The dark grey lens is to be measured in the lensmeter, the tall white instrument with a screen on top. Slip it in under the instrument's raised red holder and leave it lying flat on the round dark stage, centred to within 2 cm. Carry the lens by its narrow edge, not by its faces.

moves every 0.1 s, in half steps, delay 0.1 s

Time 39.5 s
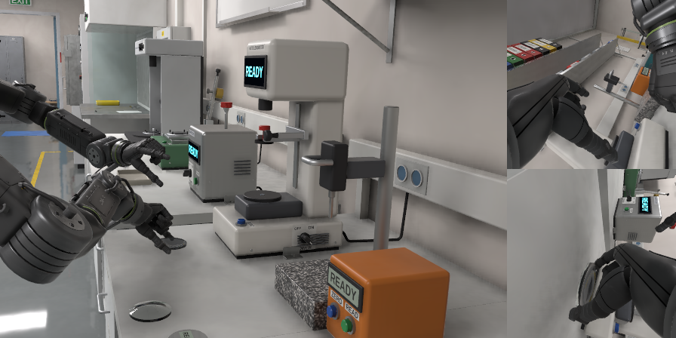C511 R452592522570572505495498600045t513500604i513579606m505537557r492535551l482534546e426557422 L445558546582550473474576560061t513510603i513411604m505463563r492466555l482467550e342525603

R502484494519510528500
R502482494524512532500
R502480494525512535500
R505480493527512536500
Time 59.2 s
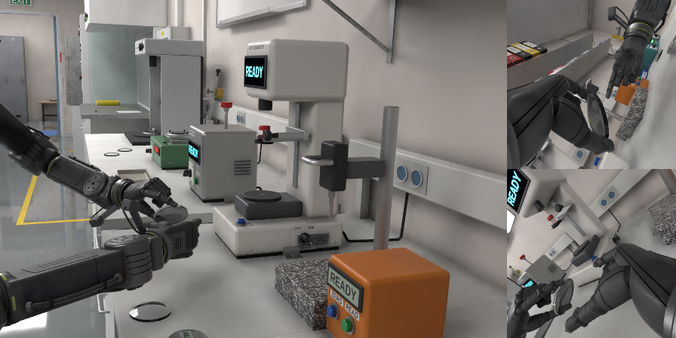C511 R460572490471507596596500529059t513489603i513586605m505537562r492534555l482534549e398566389 L454574512584549475474575561045t513500605i513422605m505463556r492466551l482467546e355556584

Le476536472
Le483528477
L500496504502498501500
L505490510507496503500
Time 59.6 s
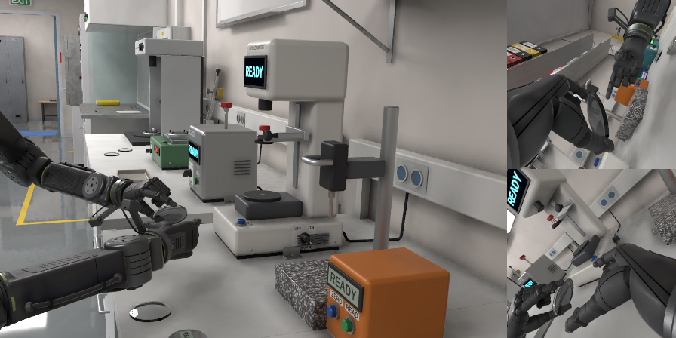C511 R460572490471507596596500529059t513489603i513586605m505537562r492534555l482534549e398566389 L454573512584549475474575561045t513500605i513422605m505463556r492466551l482467546e351563579

L507480515512496507500
L509474521518494509500
L515470529524492511500
L520468537529490513500
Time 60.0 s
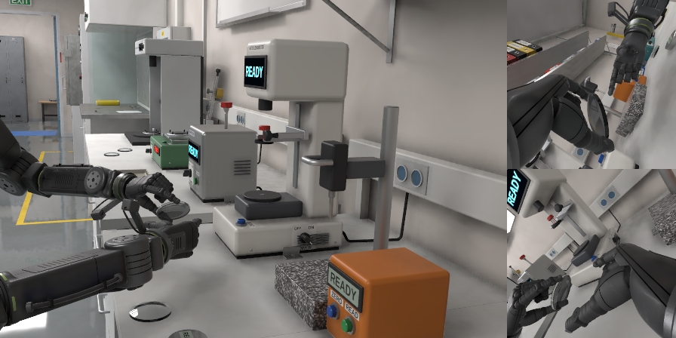C511 R460572490471507596596500529059t513489603i513586605m505537562r492534555l482534549e398566389 L456571514582553480471570565045t513500605i513422605m505463556r492466551l482467546e348568574

L528468545532490516500
L535470549536488518500
L538474553538488518500
L542478554538488518500
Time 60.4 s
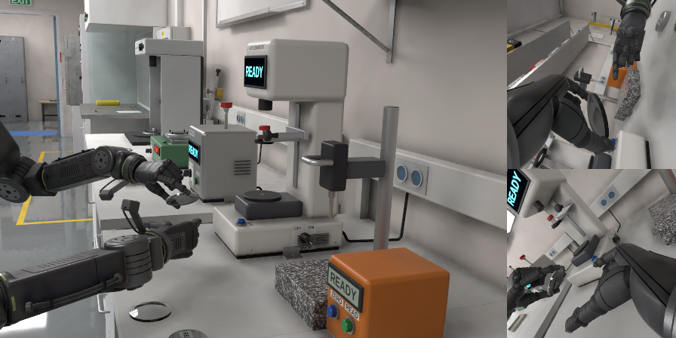C511 R460572490471507596596500529059t513489603i513586605m505537562r492534555l482534549e398566389 L460567521578562495462555574045t513500605i513422605m505463556r492466551l482467546e352570570

L543482550538488518500
L546486549538488518500
L550490544538488518500
L555492542538488518500
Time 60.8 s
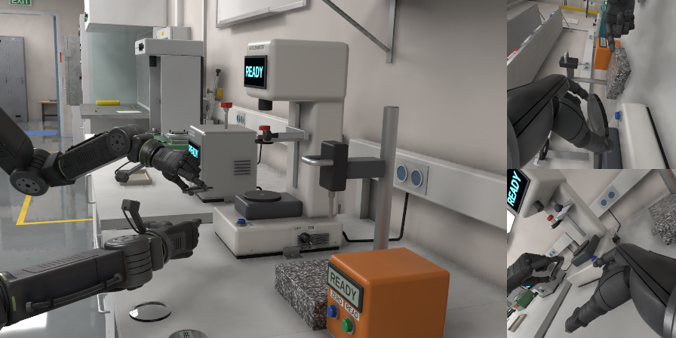C511 R460572490471507596596500529059t513489603i513586605m505537562r492534555l482534549e398566389 L469564532569570517450529582045t513500605i513422605m505463556r492466551l482467546e365563571

L559494537536488518500
L560496533536488518500
L562498529527490514500
L562500527
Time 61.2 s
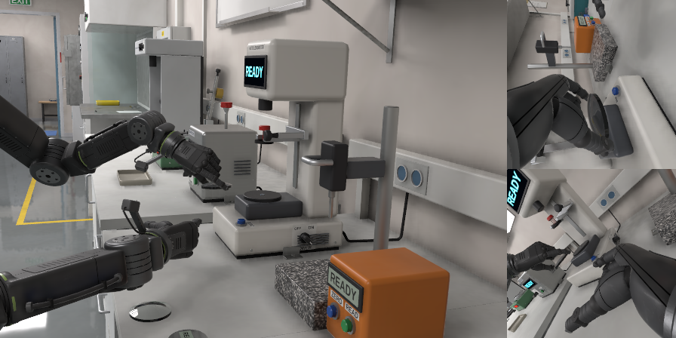C511 R461572490471507596596500529059t513489603i513586605m505537562r492534555l482534549e398566389 L478564538561571534444509582045t513500605i513422605m505463556r492466551l482467546e375558570

L563504526506498502500
L564504524
L564504524
L561506520
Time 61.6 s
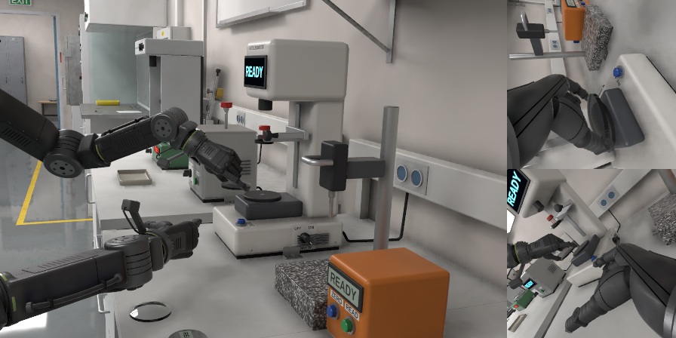C511 R460572490471507596596500529059t513489603i513586605m505537562r492534555l482534549e398566389 L490564544557571541441501581045t513500605i513422605m505463556r492466551l482467546e386551566

L555508518
L548508516
L534512511
L521516508
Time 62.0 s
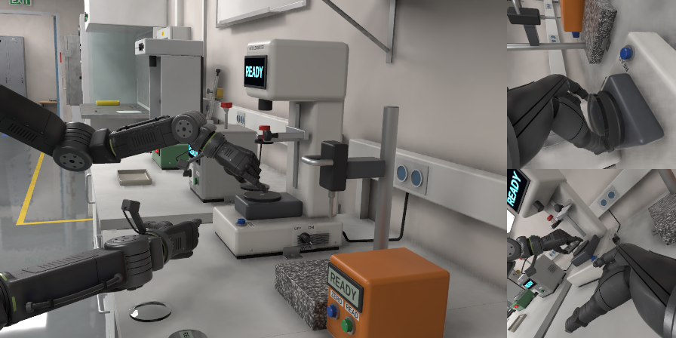C511 R461572490471507596596500529059t513489603i513586605m505537562r492534555l482534549e398566389 L500566547557571541441501581045t513500605i513422605m505463556r492466551l482467546e391546562

L509518503
L501514503
hold
hold
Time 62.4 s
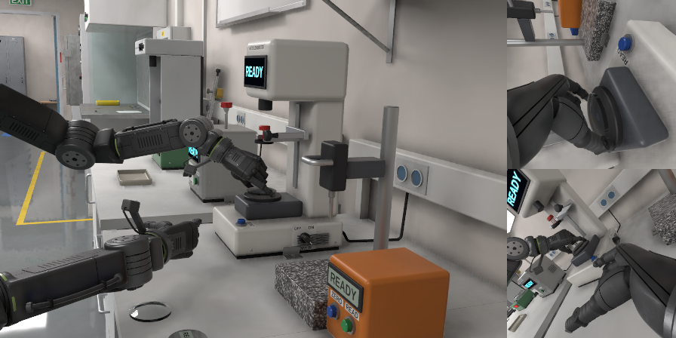C511 R460572490471507596596500529059t513489603i513586605m505537562r492534555l482534549e398566389 L502569548558571541441501581045t512500605i513422605m505463556r492466551l482467546e392546561

hold
Lt501494500i500506500r500500499l500499499
Lt500497500i500503500
Lt501500500i500499500r500500501l500501500
Lt500501500r500500501l500501501
Lt501502500i501498500
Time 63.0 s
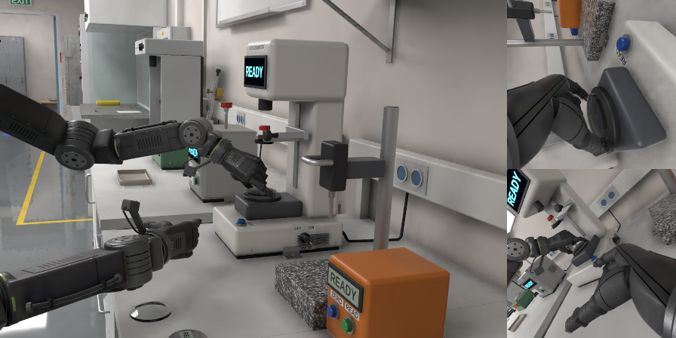C511 R460572490471507596596500529059t513489603i513586605m505537562r492534555l482534549e398566389 L502569548558571541441501581046t511501604i512421605m505463556r492466550l482466546e392547561

Lt501503500i501498500
Lt501504500i501496500
Lt502507499i501493499m500500503r500500502l500500501
Lt502507499m500500504r500501502
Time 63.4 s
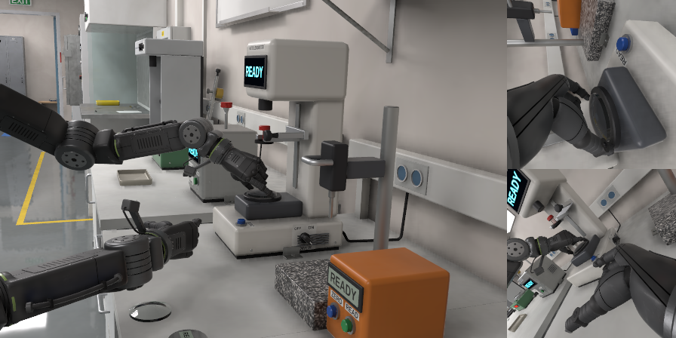C511 R460572490471507596596500529059t513489603i513586605m505537562r492534555l482534549e398566389 L502569548558571541441501581051t511504604i512418605m505463556r492466551l482467547e392547561

Li500496499m500500504r500501502l500500501
Li500498500m500500503r500500502l501500501
L498498499t500498501i500500501r500500502l501500501
Lt500497501i500502501l500500501
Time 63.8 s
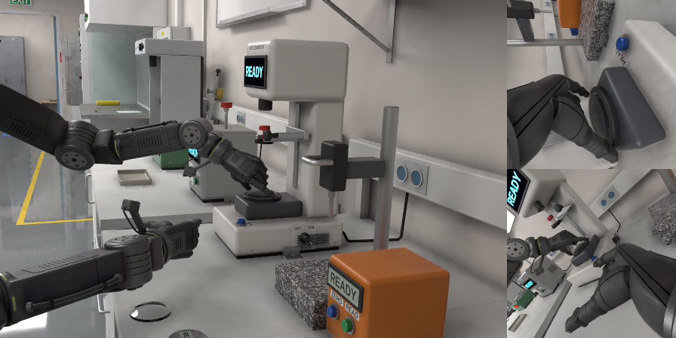C511 R461572490471507596596500529059t513489603i513586605m505537562r492534555l482534549e398566389 L502569548558571541441501581061t513511603i513411604m505463561r492466554l482467548e392547561

Lm500500501l500500502
Lt500499500i500501500
L496494499t500502499i500498499
L493488497
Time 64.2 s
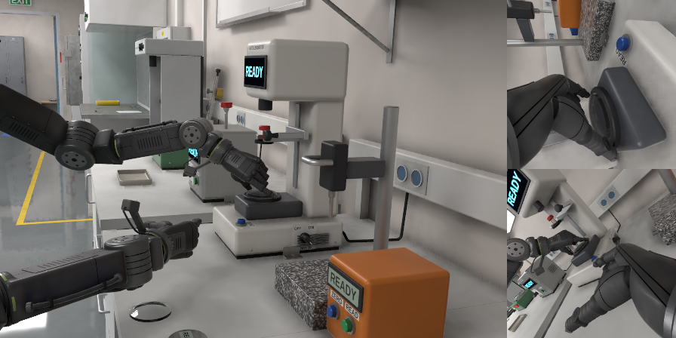C511 R460572490471507596596500529059t513489603i513586605m505537562r492534555l482534549e398566389 L502569548558571541441501581057t513509604i512414605m505463562r492466555l482467550e392547561

L484480492i500496499
L472476483t500501500
L455476473
L439476464
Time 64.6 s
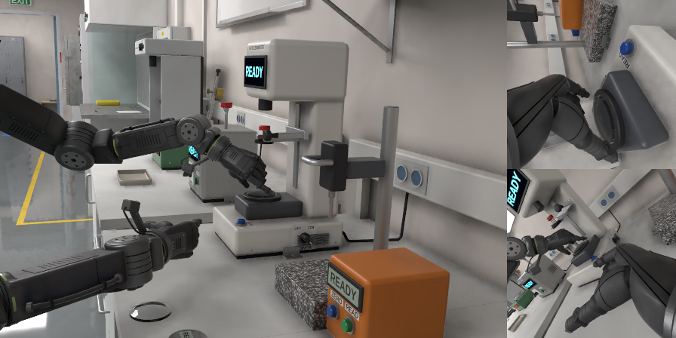C511 R461572490471507596596500529059t513489603i513586605m505537562r492534555l482534549e398566389 L500567546558571541441501581061t513511603i512412604m505463562r492466555l482467550e391547562

L423478461
L414476462
L407476463
L406474467
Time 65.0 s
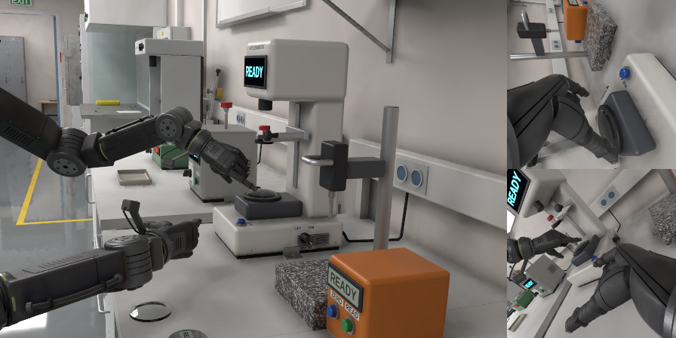C511 R460572490471507596596500529059t513489603i513586605m505537562r492534555l482534549e398566389 L489563540558570541441502581061t513511603i512411604m505463562r492466555l482467550e384552566

L412476472
L422480475
L444486484
hold
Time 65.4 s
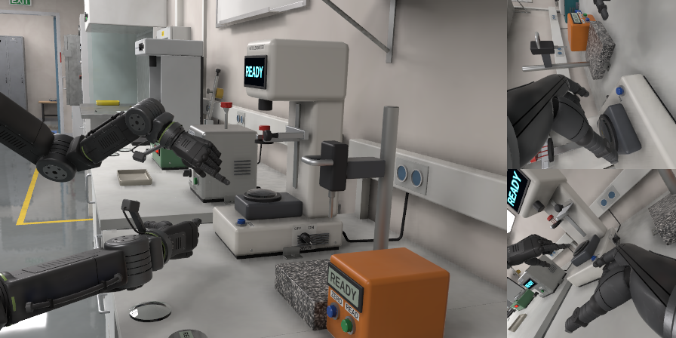C511 R460572490471507596596500529059t513489603i513586605m505537562r492534555l482534549e398566389 L473558534558570541441502581061t513511603i512411604m505463562r492466555l482467550e376557570

hold
L496498499
hold
hold
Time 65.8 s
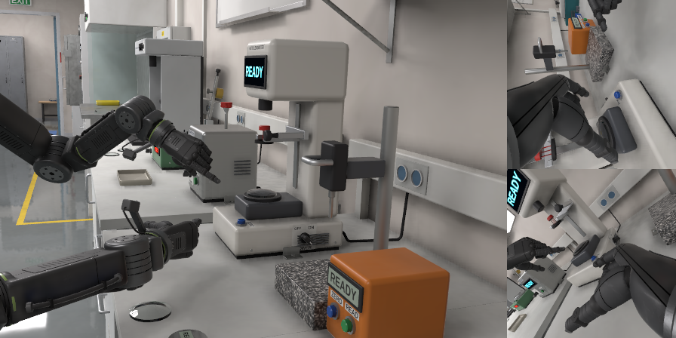C511 R461572490471507596596500529059t513489603i513586605m505537562r492534555l482534549e398566389 L471558534558571541441502581061t513511603i512411604m505463562r492466555l482467550e376557570

hold
hold
hold
hold
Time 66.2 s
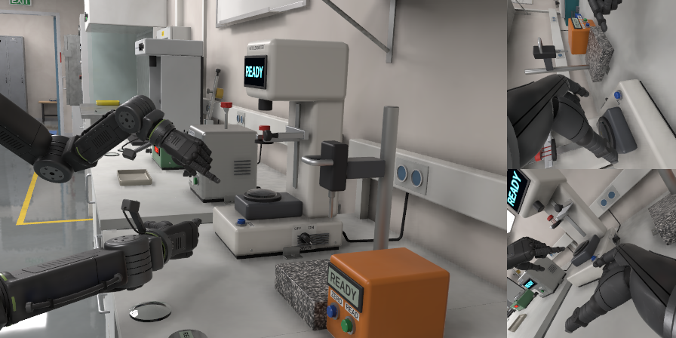C511 R460572490471507596596500529059t513489603i513586605m505537562r492534555l482534549e398566389 L471558534558571541441501581061t513511603i512411604m505463562r492466555l482467550e376557570

hold
hold
hold
